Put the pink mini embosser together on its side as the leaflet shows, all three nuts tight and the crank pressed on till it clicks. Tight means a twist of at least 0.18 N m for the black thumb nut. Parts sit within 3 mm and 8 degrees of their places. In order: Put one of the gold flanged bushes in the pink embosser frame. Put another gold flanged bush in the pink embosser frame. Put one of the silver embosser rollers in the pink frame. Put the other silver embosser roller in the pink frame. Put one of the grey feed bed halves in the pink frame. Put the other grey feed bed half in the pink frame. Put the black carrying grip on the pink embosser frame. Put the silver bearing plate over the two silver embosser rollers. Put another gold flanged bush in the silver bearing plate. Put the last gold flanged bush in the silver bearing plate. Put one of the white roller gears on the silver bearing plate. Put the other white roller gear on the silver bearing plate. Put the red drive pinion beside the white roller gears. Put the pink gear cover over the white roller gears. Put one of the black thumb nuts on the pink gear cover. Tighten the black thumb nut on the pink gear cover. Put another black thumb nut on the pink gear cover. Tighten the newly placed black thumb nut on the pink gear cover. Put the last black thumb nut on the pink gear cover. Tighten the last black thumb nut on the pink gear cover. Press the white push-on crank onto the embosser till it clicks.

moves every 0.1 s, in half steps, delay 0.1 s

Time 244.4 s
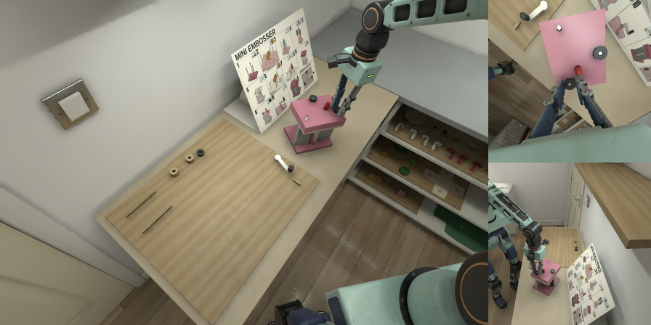C556 R582642400500600500462500592026e606532326

hold
hold
hold
R500500500502546501500
R500500500500592500500
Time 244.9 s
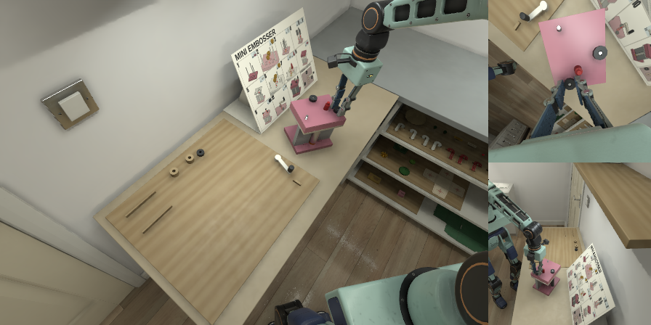C556 R582642400500600500462500593025e606532326

R500500500500610500500
R500500500500610500500
R498500499500612500500
R498500499500610500500
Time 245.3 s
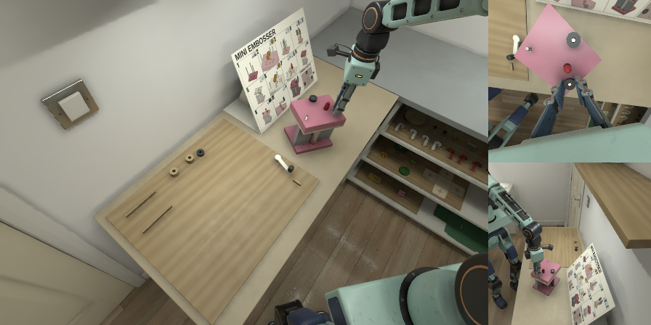C556 R582642400499600501536499593025e600529326

R498500499498610499500
R499500497498610499500
R499500497499610502500
R499500497499612502500
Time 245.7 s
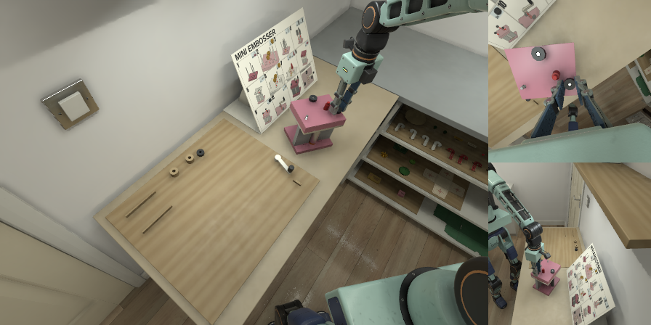C556 R582642401500600501593500536025e592528325

R499500497499610502500e476500501
R499500497497608501500
R498500496499608502500
R497500498499610502500
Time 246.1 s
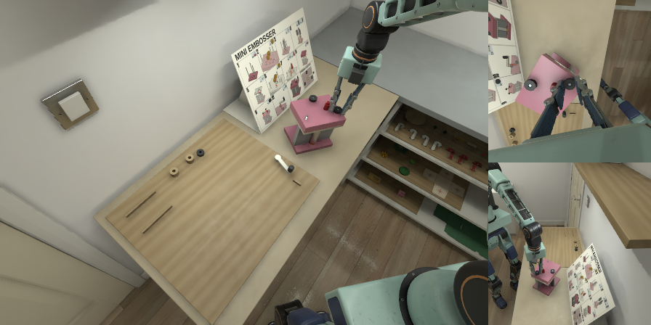C556 R582642401500600501589501454025e586527325

R497500498500610500500
R497500498500610500500
R498500499500610500500
R498500499499612502500
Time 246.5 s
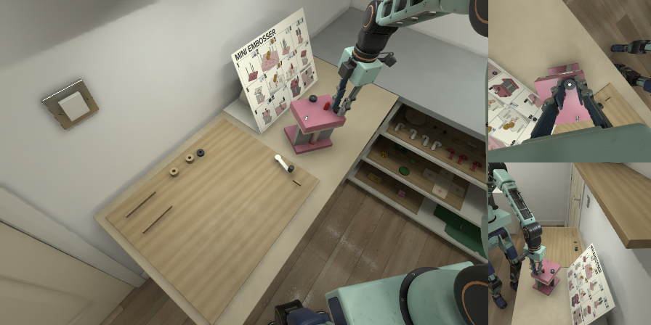C556 R582642401500600501526501404025e579528325

R498500499499610502500
R498500499500602500500
R498500499498566499500
hold
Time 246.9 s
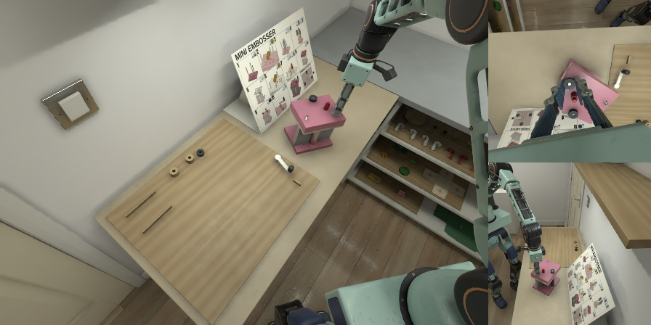C556 R582642401499600501448500415024e572529324

R501500498500504500500
hold
hold
R501500498500522500500
R501500498500544500500
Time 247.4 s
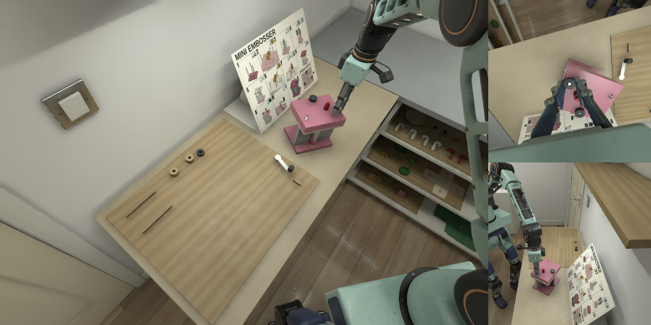C556 R582642401499600501439500420024e571530325

R501500498500554500500
R501500498500552500500
R498500499498534499500
hold
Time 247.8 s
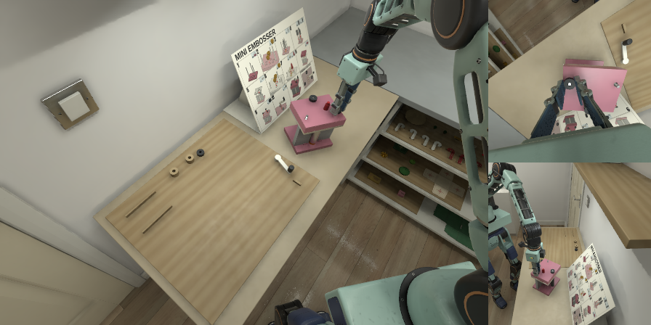C556 R582642400499600501416500445024e568530324

hold
R500500500500502500510
R500500500500502500509
hold
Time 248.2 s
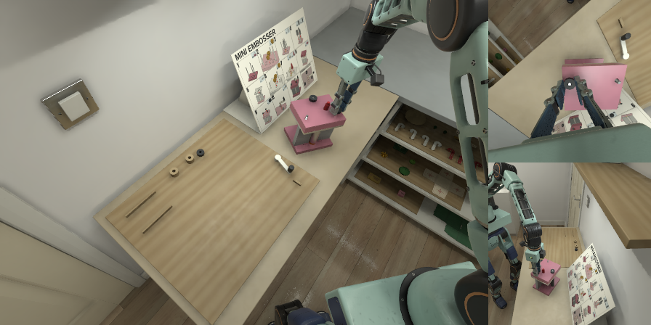C556 R582642400499600500414500449027e568531325

hold
hold
hold
R498474499
R492448497500496500510
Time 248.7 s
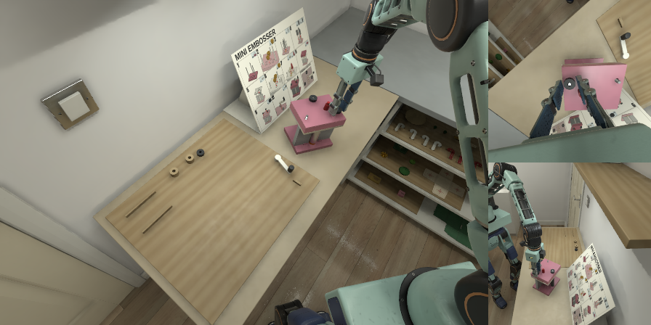C556 R582642400500600501413500450033e567531325

R473440494500484500500
R451452491500472500500
R424474488500458500500
R406496485500446500500
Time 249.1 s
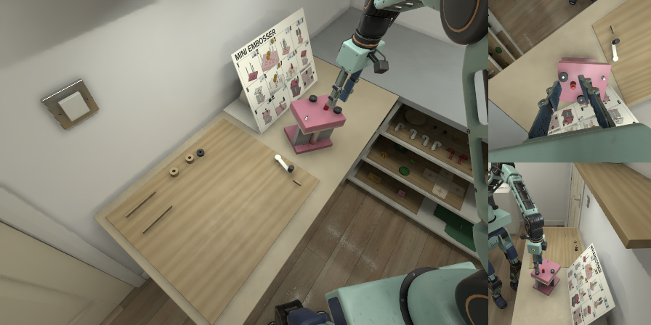C556 R576631399499600501420500441043e566525319

R396512483498442499500
R399520483498442499500
R400528484500444500500
R402534485500444500500
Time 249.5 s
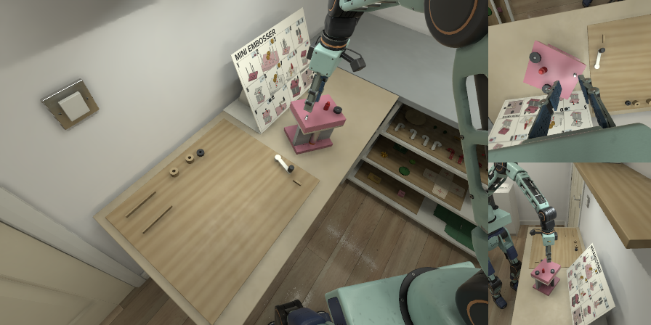C556 R555633395500600500451500413043e560525316

R403538483500444500500
R403540483499446502500
R403542483501446503500
R405544484502446501500
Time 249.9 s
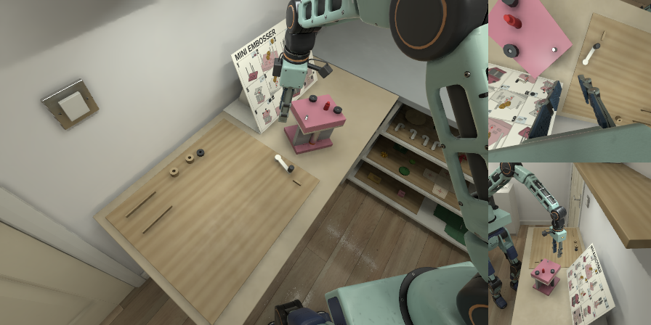C556 R533641391500600500492500400043e553529317

R406544483500446500500
R404544482500448500500
R405544484499448502500
R405544484501446503500
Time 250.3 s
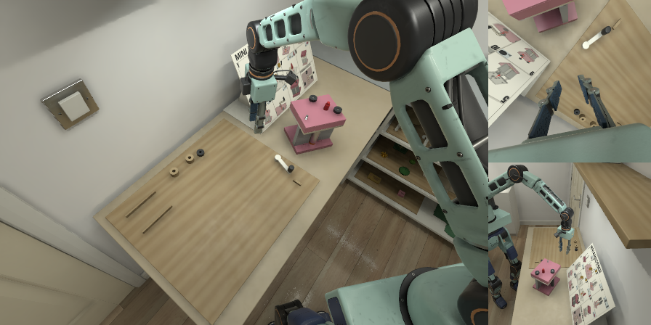C556 R513650387501600500532500405043e545538318

R405544484501446503500
R406542483502446501500
R403544483500446500500
R406544485500448500500
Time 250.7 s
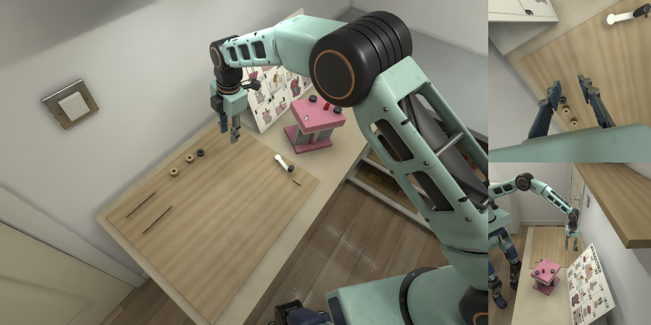C556 R492660384500600500567500426043e536550320

R418540486501454503500
R431534488501460503500
R451526494502472501500
R469518496502484501500
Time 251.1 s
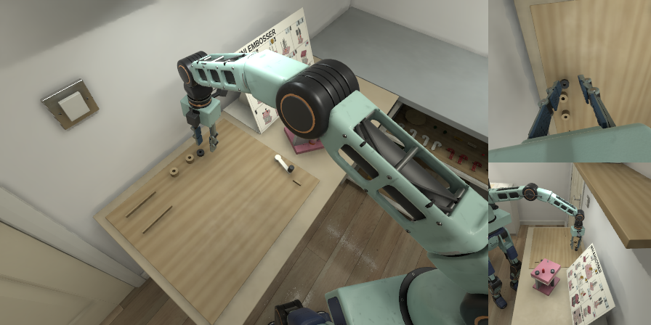C556 R474668380500600500589499455043e528567320

R487506498499492502500
R496500499
hold
hold
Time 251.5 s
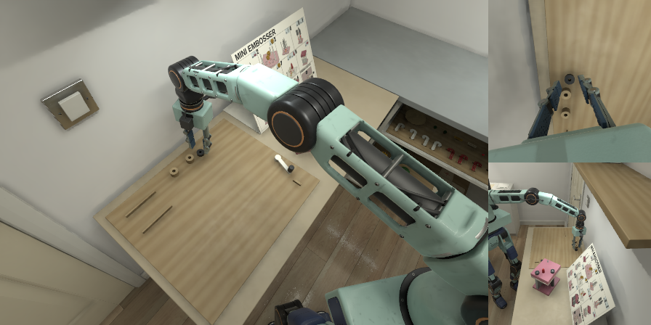C556 R469670379500600499593500462043e527573320

hold
R500518500502500501500
R500536500
R501538498
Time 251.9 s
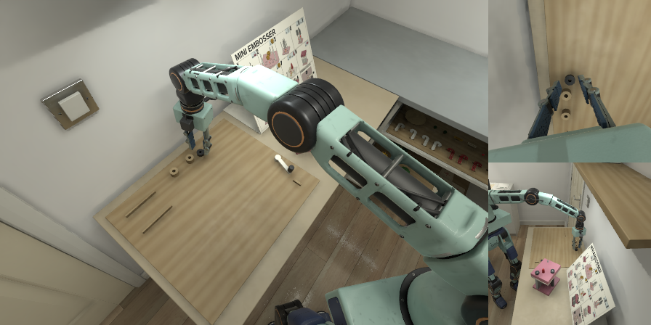C556 R469673379500600500592500462043e527573320

R500526500
R500512500
hold
hold
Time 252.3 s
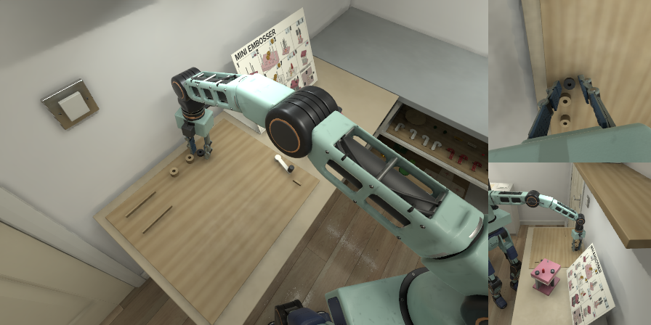C556 R469678379500600500592500462043e526577320

R500500500500500500460
R500500500500500500460
R500500500500500500460
R500500500500500500466
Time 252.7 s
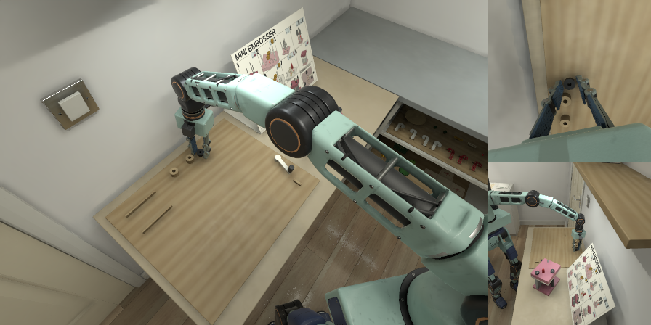C556 R469678379500600500592500462028e527577320

hold
hold
hold
hold
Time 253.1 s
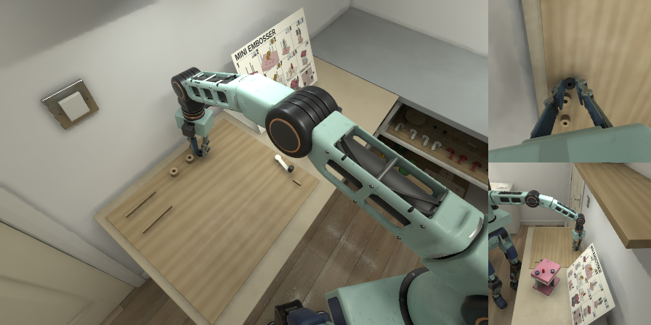C556 R469678379500600500592500462025e527577320

R504472501500496500500
R513444502500486500500
R533434505500466500500
R555446508500446500500
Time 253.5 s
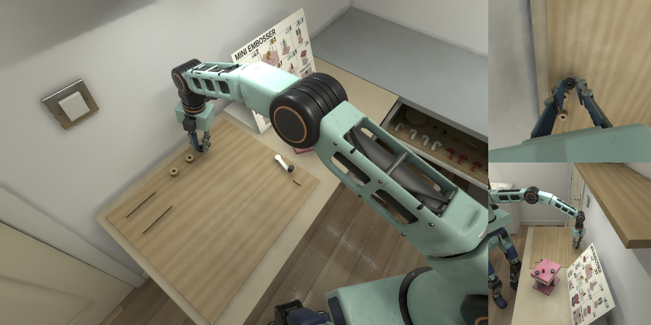C556 R471670380499600501595501470025e527571320

R567458511500432500500
R574462511498422499500e562434519
R575464509498420499500
R577464511498420499500
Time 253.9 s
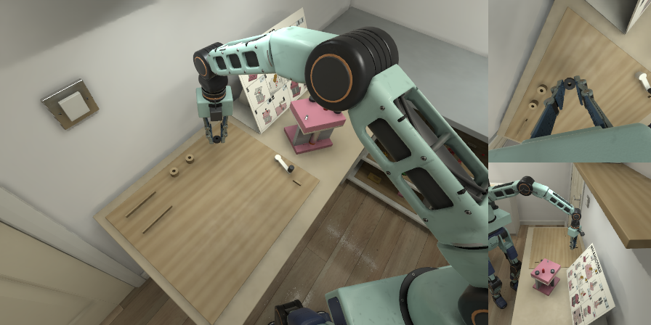C556 R486661382499600501597501522025e538553323

R574464511498422499500
R574464511499422497500
R576464512501420498500
R577464511500420500500
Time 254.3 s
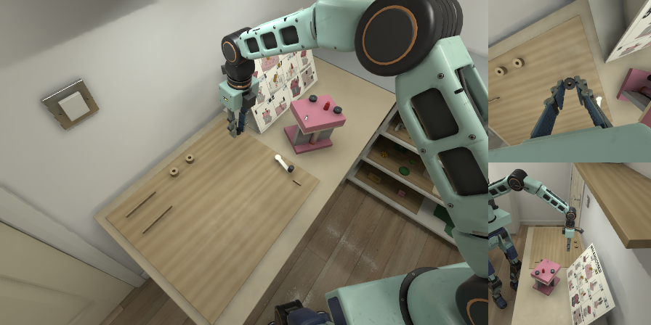C556 R503653385500600501568500574025e552542326

R576464512498420499500
R576464512498420499500
R576464512498420499500
R577464511500420500500
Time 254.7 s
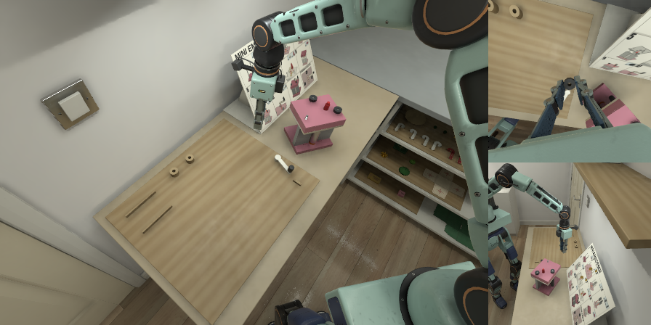C556 R520645388499600501514499599025e566534327

R575466509500420500500
R577466511501420498500
R576464512501420498500
R576464512498420499500
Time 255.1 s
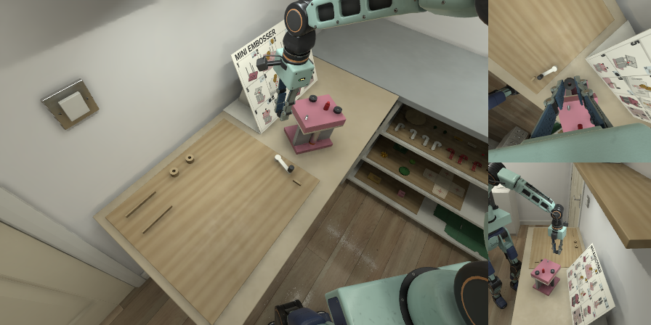C556 R537637390499600501455498589025e581529326

R574466511498424499500
R568474509500430500500
R553494507500442500500
R537516506501458498500
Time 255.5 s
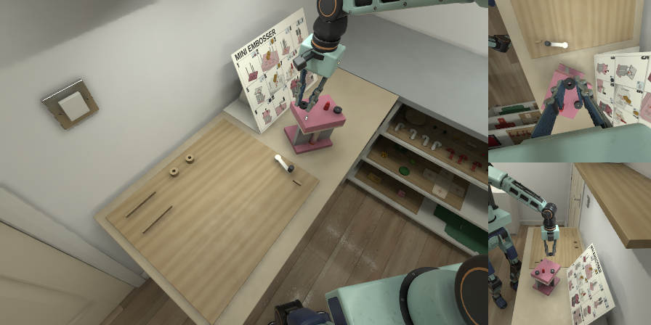C556 R552631393499600501415499552025e595526324

R519528503501478498500
R508526503500490500500
R502516501
R502508501
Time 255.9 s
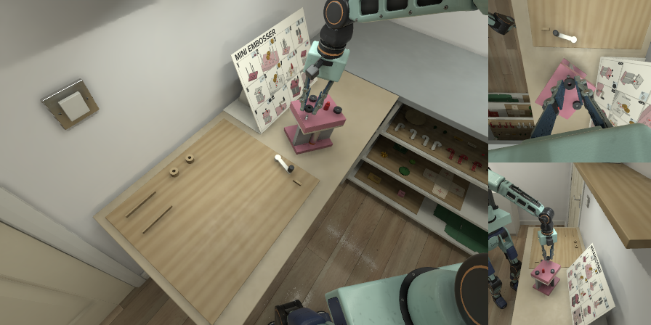C556 R556636393499600501407499538025e599529326

hold
hold
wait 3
R501506496
R502514494
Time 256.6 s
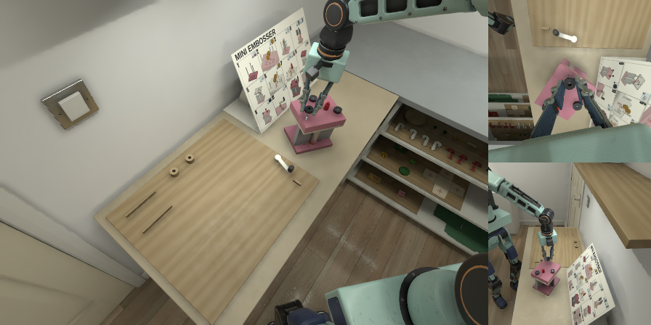C556 R556637393499600501408499538025e599529326

R502514494
R498512496
R499508497
R500506500
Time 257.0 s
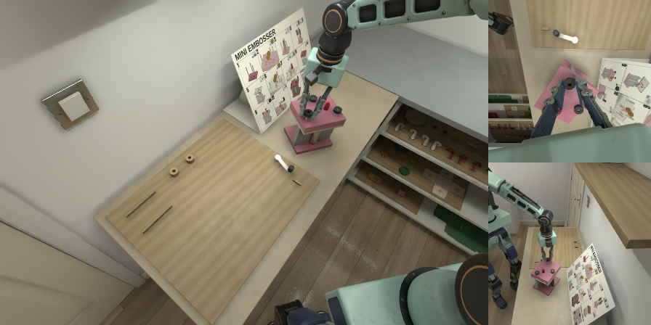C556 R556640392499600501408499538025e599529326

R500502500
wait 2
R500500500
hold
R500504500
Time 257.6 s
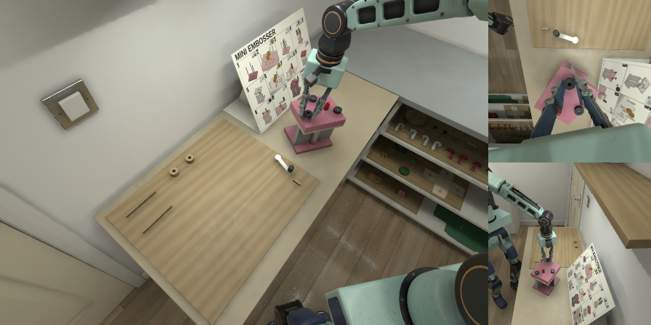C556 R556640392499600501408499538025e599530326

R500506500
R500506500
R500506500500502500500
R498504499500516500500
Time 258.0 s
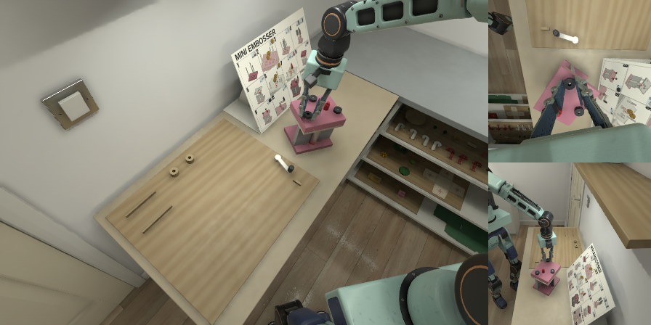C556 R556641392499600501408499538025e599530327

R498502499500534500500
R498500499500566500500
R500500500500592500500
R500500500500606500500e476490493
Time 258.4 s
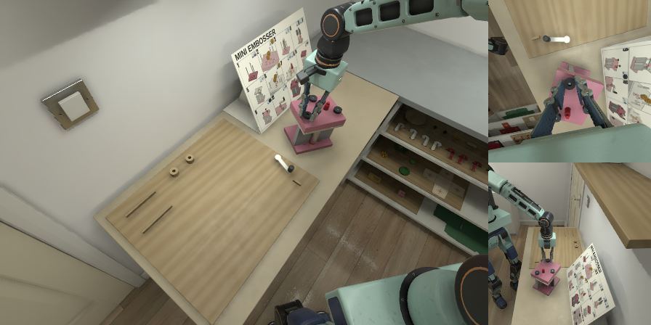C556 R556642392500600501428499569025e596529326

R500500500500606500500
R501500498499606502500
R501500498499606502500
R501500498500608500500
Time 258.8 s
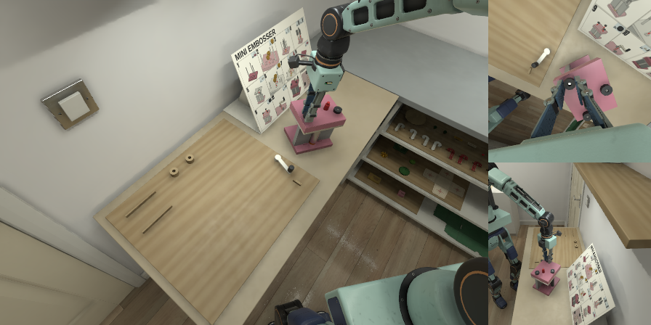C556 R556642392499600501500499600025e590527325

R500500500498608499500
R501500498498606499500
R501500498500606500500
R501500498500608500500
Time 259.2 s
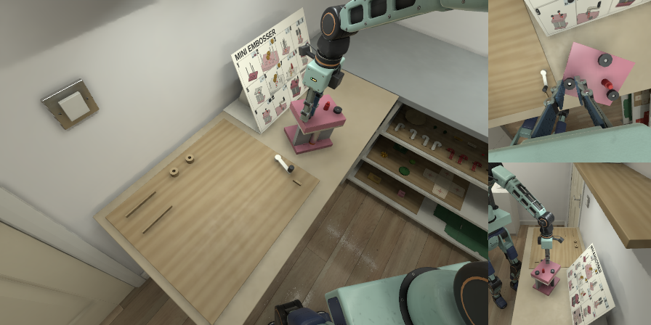C556 R556642392500600501573499569025e583525323

R501500498500606500500
R501500498499608502500
R501500498499606502500
R501500498499606502500
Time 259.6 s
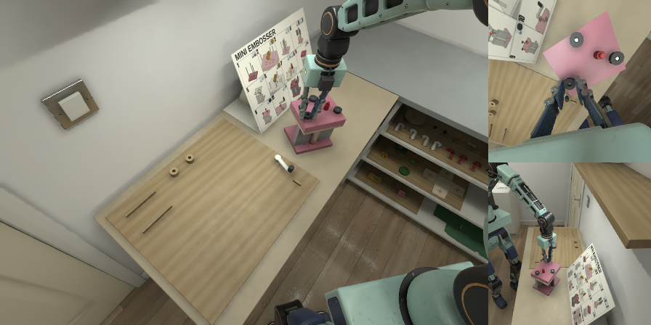C556 R556642392500600501600500494025e576524321

R503500499499608502500
R503500499500608500500
R503500499500608500500
R503500499500608500500
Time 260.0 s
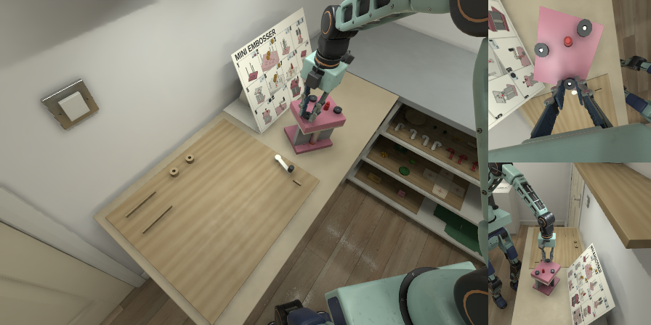C556 R556642392500600501565501424025e569524319

R503500499500608500500
R503500499500608500500
R504500498500606500500
R504500498500608500500
